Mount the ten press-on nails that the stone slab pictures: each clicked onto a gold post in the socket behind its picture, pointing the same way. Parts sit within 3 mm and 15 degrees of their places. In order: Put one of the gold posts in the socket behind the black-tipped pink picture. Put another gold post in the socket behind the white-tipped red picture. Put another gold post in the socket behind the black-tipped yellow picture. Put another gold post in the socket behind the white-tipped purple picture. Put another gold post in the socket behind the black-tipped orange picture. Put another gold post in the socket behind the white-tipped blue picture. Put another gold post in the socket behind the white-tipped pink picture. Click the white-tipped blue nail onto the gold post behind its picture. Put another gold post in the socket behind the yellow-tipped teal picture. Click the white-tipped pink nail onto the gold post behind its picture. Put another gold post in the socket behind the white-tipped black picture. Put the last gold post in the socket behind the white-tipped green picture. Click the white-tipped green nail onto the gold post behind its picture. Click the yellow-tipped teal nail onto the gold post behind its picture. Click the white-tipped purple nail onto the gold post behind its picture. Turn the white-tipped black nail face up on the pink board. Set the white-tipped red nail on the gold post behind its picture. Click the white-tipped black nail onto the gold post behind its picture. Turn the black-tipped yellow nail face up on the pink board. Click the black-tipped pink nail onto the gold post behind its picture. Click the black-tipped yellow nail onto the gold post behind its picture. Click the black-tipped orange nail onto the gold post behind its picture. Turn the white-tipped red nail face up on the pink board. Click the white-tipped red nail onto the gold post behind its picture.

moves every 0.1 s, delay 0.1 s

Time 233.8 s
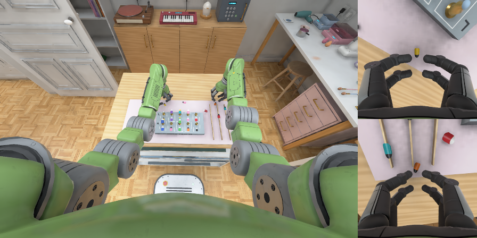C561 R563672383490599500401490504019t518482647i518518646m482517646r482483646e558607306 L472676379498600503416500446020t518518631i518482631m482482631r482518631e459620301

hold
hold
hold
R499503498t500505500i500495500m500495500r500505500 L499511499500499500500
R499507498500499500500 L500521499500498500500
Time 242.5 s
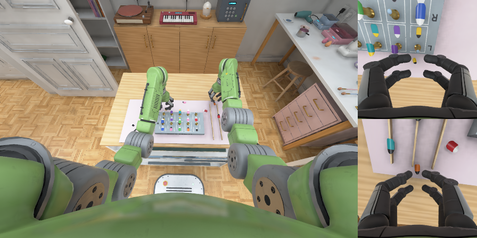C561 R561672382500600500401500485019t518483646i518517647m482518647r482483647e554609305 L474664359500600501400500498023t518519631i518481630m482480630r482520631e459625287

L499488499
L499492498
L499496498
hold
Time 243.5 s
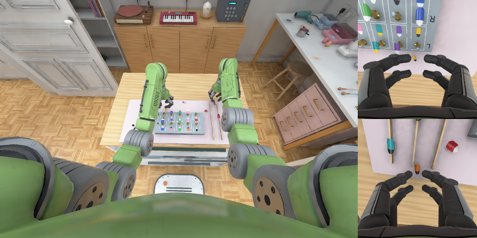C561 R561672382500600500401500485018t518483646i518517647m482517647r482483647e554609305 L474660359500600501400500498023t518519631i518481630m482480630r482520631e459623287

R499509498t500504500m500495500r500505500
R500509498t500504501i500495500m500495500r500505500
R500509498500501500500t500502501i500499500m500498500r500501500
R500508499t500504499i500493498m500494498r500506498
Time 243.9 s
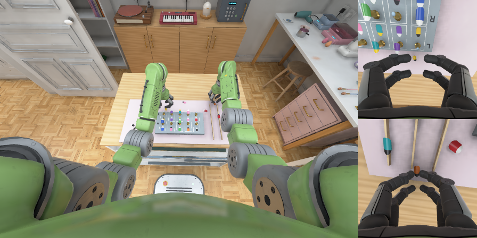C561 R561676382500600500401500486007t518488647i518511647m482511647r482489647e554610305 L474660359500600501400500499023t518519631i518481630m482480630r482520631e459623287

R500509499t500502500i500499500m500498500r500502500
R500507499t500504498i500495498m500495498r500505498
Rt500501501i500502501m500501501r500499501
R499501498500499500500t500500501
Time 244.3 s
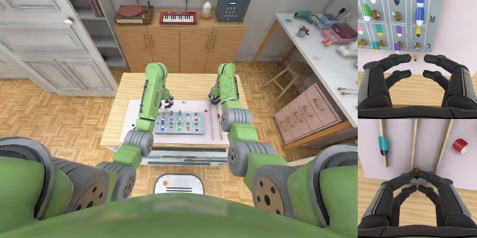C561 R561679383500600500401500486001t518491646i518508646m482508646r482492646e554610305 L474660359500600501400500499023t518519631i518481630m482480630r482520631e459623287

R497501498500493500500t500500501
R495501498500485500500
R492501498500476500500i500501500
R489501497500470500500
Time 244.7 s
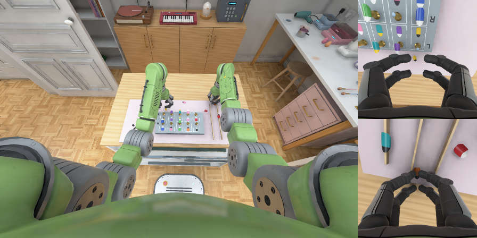C561 R559679383500600500405500468003t519490647i518509647m482510647r482490647e553610306 L474660359500600501400500498023t518519631i518481630m482480630r482520631e459623288

R490501497500472500500t500500499
R492501497500478500500
R494501497500482500500
R495501496500483500500
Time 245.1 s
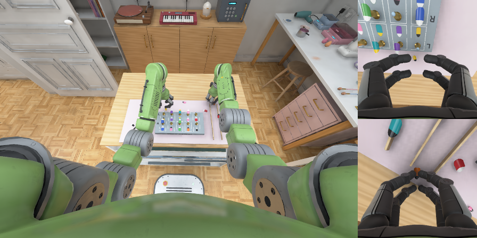C561 R556679382500600500421500439003t519490646i518509646m482508646r482490647e552610305 L474660359500600501400500499023t518519631i518481630m482480630r482520631e459623288

R495501496500479500500
R494501496500474500500
R493501495500471500500m500502501
R493501495500470501500
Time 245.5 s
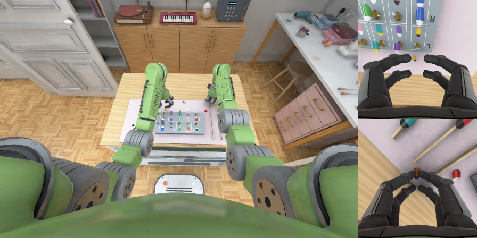C561 R554679381501600500446501416003t519490646i518509646m482508646r482488648e551610304 L474660359500600501400500499023t518519631i518481630m482480630r482520631e459623288

R493501494500470501500m500503501r500503499
R494501494500471500500i500502501r500506498
R495501494500475500500r500508497
R495501494499481500500i500501500m500501500r500511496
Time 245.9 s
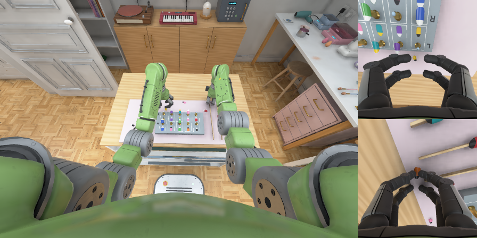C561 R553679380500600501482501402004t519490646i518510647m482511647r482482649e550610302 L474660359500600501400500499023t518519631i518481630m482480630r482520631e459623287

R496502494499490500500i500499500m500499500r500513496
R496501495r500516495
R496497495r500518494
R496492495t500496501i500504500m500503500r500516494
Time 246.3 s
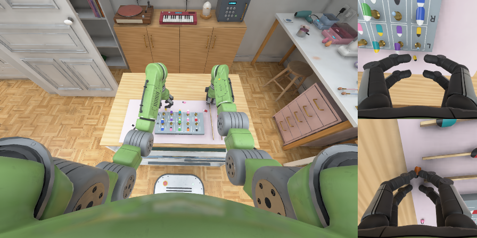C561 R552679380500600501490501401003t519490646i518510647m482510647r482480650e549610301 L474660359500600501400500499023t518519631i518481630m482480630r482520631e459623287

R497483496t500492501i500508500m500508500r500513493
R499478497t500493500r500503496
R500484498r500491502
Rr500490503
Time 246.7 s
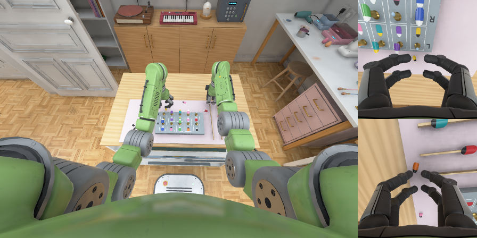C561 R552673379500600501490501400017t519483647i518516647m482516647r482492643e550609301 L475660359500600501400500499023t518519631i518481630m482480630r482520631e459623287

hold
R500499500r500496501
hold
hold
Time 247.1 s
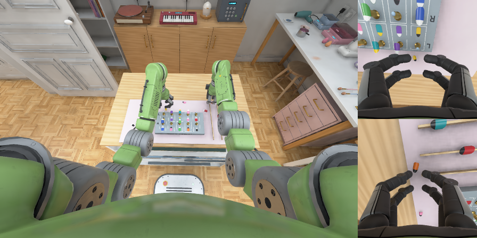C561 R552672379500600500490500400019t519483646i518517647m482518647r482483646e550608301 L474660359500600501400500498023t518519631i518481630m482480630r482520631e459623287

hold
hold
R500498499 L490501495500495500500t500499500i500501500m500502501r500499500
R500496499 L477504490500489500500t500498499i500503499m500503499r500496499
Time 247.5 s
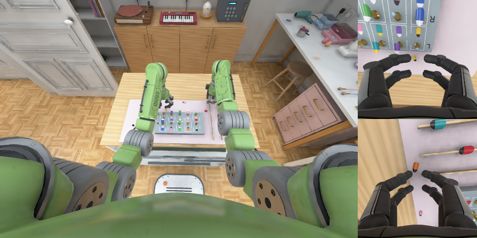C561 R552672379500600500490500400019t519483646i518517647m482518647r482483646e550608302 L473660359500600501400500496022t518519631i518481630m482480630r482520631e458624287

R501492499 L458508483501479500500t500499500i500501500m500501500r500499500
R501489498500501501500 L443511476501471500500
R502486499500502501500 L433513472500466501500
R502483499500503501500 L431515471500465501500
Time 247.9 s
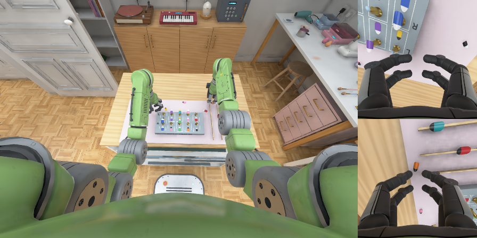C561 R552669379499600500489500401019t519483646i518517647m482518647r482483646e550608301 L456664352500600502406500466020t518518631i518482630m482482630r482518631e453628280

R503481500500502501500 L432520472500465501500
R503482500500502501500 L436525474500467501500
R503484500500502501500 L450524480500474501500
R503488500500502501500 L466518486501483501500
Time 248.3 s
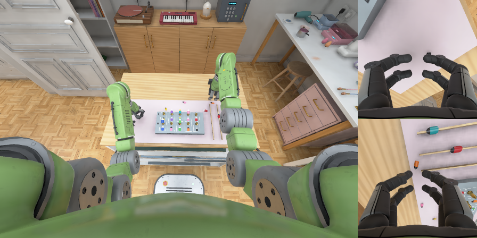C561 R554661380498600501486500401019t519483646i518517647m482518647r482483646e551604302 L427674341499600502434500425020t518518631i518482630m482482630r482518631e444637269

R502492499 L483509493500491501500
R501494499 L495502497500497501500
hold
hold
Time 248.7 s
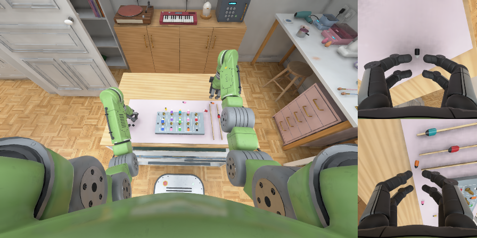C561 R554659380497600501485500401019t519483646i518517647m482518647r482483646e552603303 L423676339498600502440500420020t518518631i518482630m482482630r482518631e443638267

hold
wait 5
Rt500497501i500503500m500503500r500497501
Rt500483505i500516504m500516504r500484504
Rt500466505i500536504m500536504r500464504
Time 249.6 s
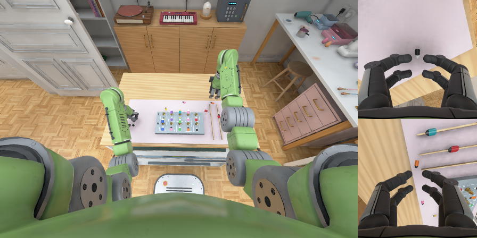C561 R554659380497600500485500401028t519478648i518521648m482522648r482479648e552603303 L423676339498600502440500420020t518518631i518482630m482482630r482518631e443638267

Rt500452500i500548500m500548500r500452500
Rt500463496i500542496m500541496r500458496
Rt500476495i500525495
hold
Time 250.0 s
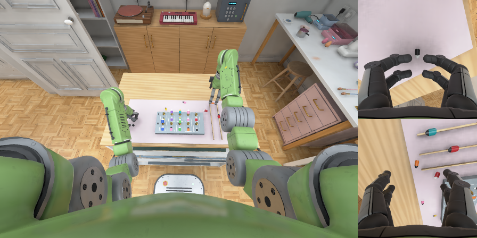C561 R554659380497600500485500401125t519430648i518571648m482570648r482430648e552603303 L423676339498600502440500420020t518518631i518482630m482482630r482518631e443638267

hold
hold
Rt500502500i500500499m500500499r500501500 L500512500
Rt500506500i500496500m500496500r500505500 L500522500500499500500
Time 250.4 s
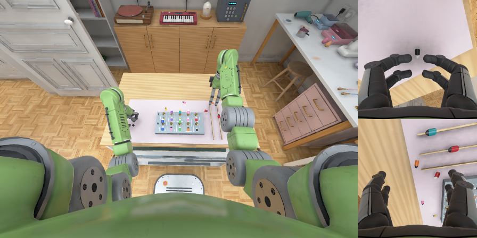C561 R554659380497600500485500401126t519426647i518573647m482573647r482426647e552603303 L423676339498600502440500420020t518518631i518482630m482482630r482518631e443638267

Ri500495500 L500521500
Rt500506500i500495500m500495500r500506500 L499511499
Rt500503500i500496500m500496500 L500505499
Rt500505500i500494500m500494500r500506500 Lt500498500i500503500m500502500r500497500
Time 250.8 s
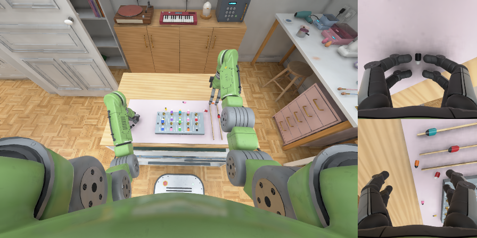C561 R554659380497600500485500401117t519434647i518567647m482567647r482434647e552603303 L423683339498600502441500419020t518518630i518482630m482482630r482518631e443640266

Rt500508500i500496500 Lt500496500i500504500m500505500r500495500
Rt500505500i500496500m500496500r500504500 Li500504500
Rt500500499i500496500m500496500r500504500 Li500504500m500505500r500495500
Rt500499500 L500502498t500497501i500504501m500505500r500495500
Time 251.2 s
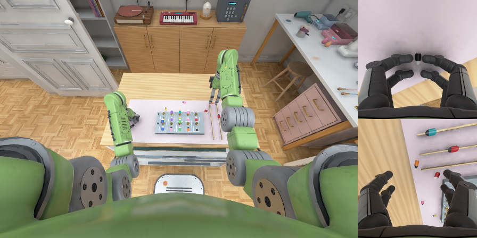C561 R554659380497600501485500401106t519440647i518561647m482562647r482439647e552603303 L423684340498600502441500419014t518515630i518485630m482486630r482513631e443640266

Rt500501500i500497500m500497500 L500502498i500504501m500505500r500495500
Rt500500501r500502500 Lt500497501i500504501m500505500r500495500
Rt500505501i500492501m500492501r500508501 Lt500496500i500505500m500505500r500495500
Rt500499500i500500499m500500499r500500499 Lt500496500i500505500m500505500r500495500
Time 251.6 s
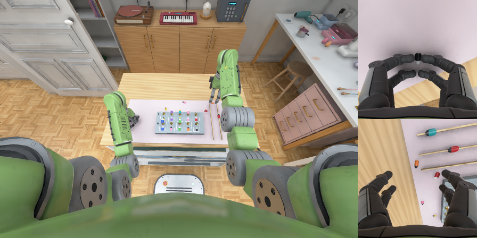C561 R554659380497600501485500401103t519440647i518559647m482559647r482441647e551603303 L423683340498600502441500419009t518513631i518488631m482491630r482508631e443640266

Rt500504500i500495501m500495501r500505501 Lt500496500i500505500m500504500
Rt500500499i500503499m500503499r500497499 Lt500500499i500501499m500501499r500498499
Lt500498498i500505497m500504497r500495496
Lt500496497i500508495m500507495r500492494
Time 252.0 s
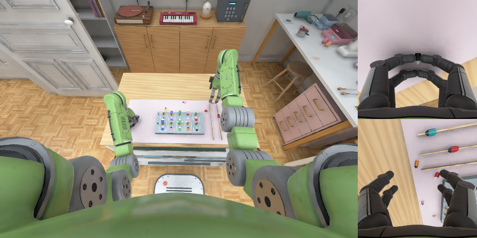C561 R554659380497600500485500401098t519442647i518557647m482557647r482443647e551603303 L423684340498600502441500419007t518512630i518489630m482493631r482506631e443640266

Lt500495498m500508495
Rt500503500i500497500m500497500r500503500
Rt500505500i500495501m500495501r500505501 Lr500492496
Rt500508500i500489501m500489501r500511501
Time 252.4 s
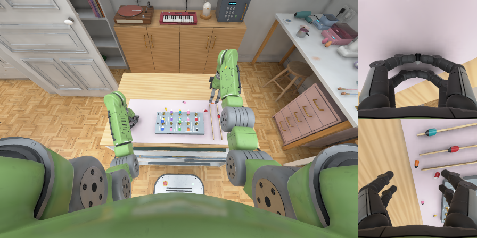C561 R554659380497600500485500401097t519443647i518557646m482557647r482443646e551603303 L423684340498600502441500419007t518512630i518489630m482494630r482505630e443640266

Rt500499500i500498500m500499500r500501500
Rt500502500i500494500m500495500r500505500
Rt500498500i500504499m500504499r500496499
Rt500499500
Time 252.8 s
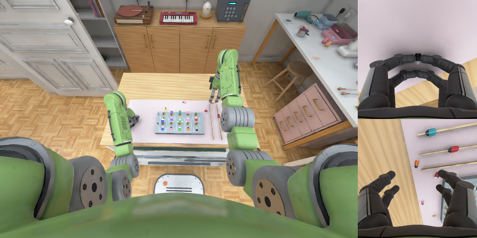C561 R554659380497600500485500401087t519447647i518550647m482551647r482449647e551603303 L423684340498600502441500419007t518512630i518489630m482494630r482505630e443640266

hold
Ri500502500r500498500
hold
L500500498i500507497m500507496r500494496
L500497498t500496499m500506497
L500493498r500495497
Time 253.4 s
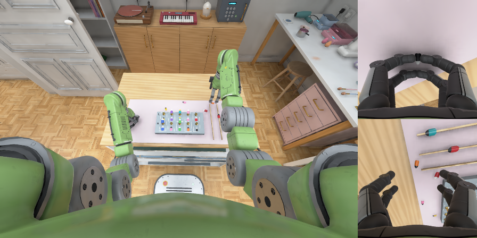C561 R554659380497600500485500401093t519445647i518554646m482554646r482445647e552603303 L423683340498600502441500419007t518512630i518489630m482494630r482505630e443640266

L500490499i500506497m500505497
L500492499t500496497
Li500505498
hold
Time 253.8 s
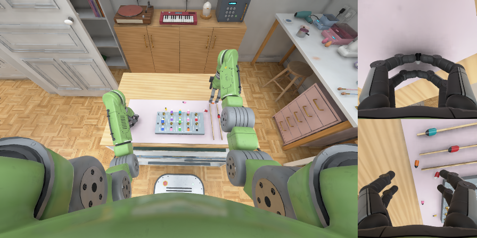C561 R554659380497600500485500401093t519445647i518554647m482554646r482445647e552603303 L423681339498600502441500419006t518512631i518490630m482494630r482505630e443639266

hold
R501499499t500502500i500499500m500498500r500501500 L507488499500502500500m500505498
R502499499t500506500i500493501m500492501r500507501 L516475499500504500500t500497498
R503499499t500503500i500498500m500497500r500502500 L533466499500509500500
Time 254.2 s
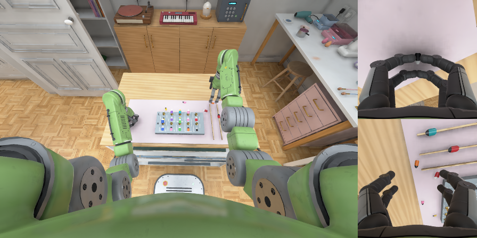C561 R554659380497600500485500401092t519446647i518554647m482554646r482446647e552603303 L425678339498600502439500420006t518512630i518489631m482494630r482505630e444638267

R504500498t500506500i500493500m500495500r500507500 L549466499499514500500
R506500498t500508498i500496500m500496500r500504500 L562477500499517500500
R507500498t500509497i500493500m500493498r500506500 L569490500499519499500
R508499499t500507494i500495499m500495499r500506497 L571499499499520499500
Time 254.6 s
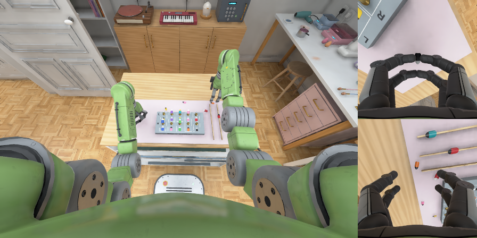C561 R556659380497600500485500401076t519455646i518548647m482547647r482452647e553603303 L445667340497600502425499434006t518512630i518489631m482494630r482505630e450633267

R509499499t500506493i500493495m500493495r500507495 L571500500499520499500
R510499499t500505492i500494492m500494493r500506493 L571500500499519499500
R511500498t500504494i500494490m500493490r500507490 L572500500500520499500
R513499498i500495492m500496493r500504493 L571500499500520498500
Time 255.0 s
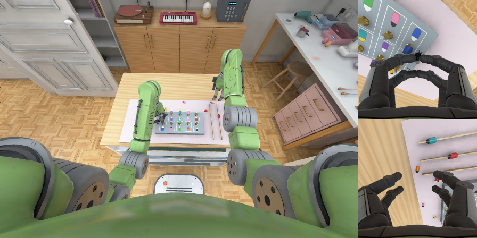C561 R560659380497600500485500401059t519463637i518539641m482538641r482461641e554603303 L474667340498600501410498457006t518512630i518489631m482494630r482505630e458632270

R515499498t500503496i500494491m500495492r500506491 L571499499500520498500
R515499499t500507495m500496494 L571499499500520499500
R514500499t500507496i500494496m500494496r500507496 L570499500500520499500
R513499499t500506498 L567499500500519499500
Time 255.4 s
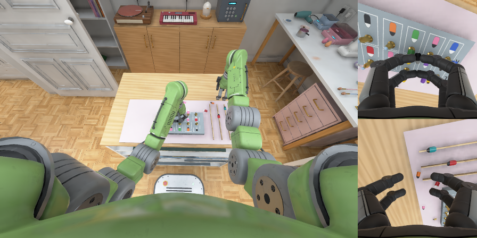C561 R565659380497600500485500401046t519469632i518532631m482532631r482468631e557602303 L503667340498600501401498484006t518512630i518489631m482494630r482505630e469630277

R512498499t500505500i500493500m500494500r500507500 L561499500500517498500
R510498498t500505500i500495500m500495500 L545499499500513498500
R509499498t500506500i500495500m500495500r500505500 L528499499500508498500
R507499498t500504500i500495500m500495500r500505500 L513499499500504499500
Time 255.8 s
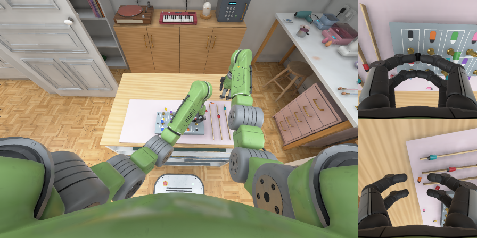C561 R570659379497600500485500401033t519476631i518525630m482526631r482475631e559602303 L524667339499600500400499505006t518512630i518489631m482494630r482505630e479627281

R505498499t500501500m500495500r500504500
R504498499t500501500i500497500
R504499499t500498499m500498499r500502499 L498499500
Rt500501499i500495498m500495498r500506498
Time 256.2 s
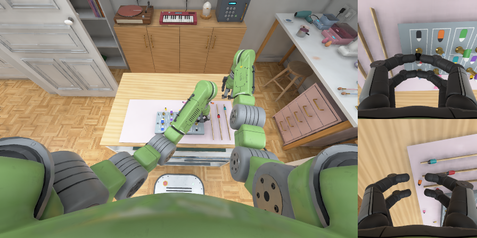C561 R573659380497600500485500401026t519479631i518521630m482521631r482479631e560601303 L527667340500600500400500507006t518512630i518489631m482494630r482505630e480626282

R501499498t500499500i500499500m500499500r500501500 Le497486497
Rt500502499i500497499m500497499r500503499
Rt500501500i500502501m500502501r500497501
R499499499
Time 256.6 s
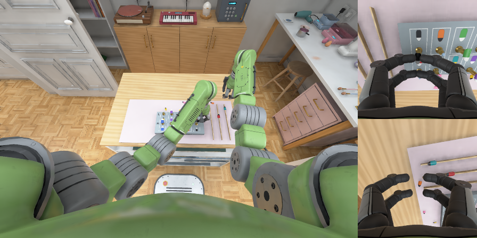C561 R574659379497600500485500401023t519479630i518518630m482518630r482482630e560601303 L527667340500600500400500507006t518512630i518489631m482494630r482505630e480626282

Rt500500501
Le497486497
Le497486497
L498499499
Le496486497
